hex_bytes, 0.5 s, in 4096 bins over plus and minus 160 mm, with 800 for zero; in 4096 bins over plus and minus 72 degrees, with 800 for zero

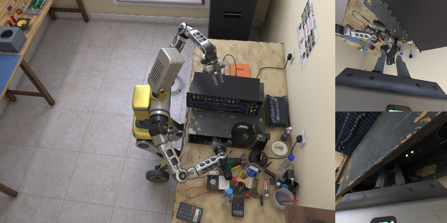R 215 1779 861, -8 42 91, 85 50 -15, 19. L 215 1382 1030, 30 77 -56, 88 0 48, 29. Base. Camera 2587, -5 85 52, 100 6 0

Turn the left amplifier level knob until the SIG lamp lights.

7FF8077F18A87F4969AFF800800800800800800BC0800800800
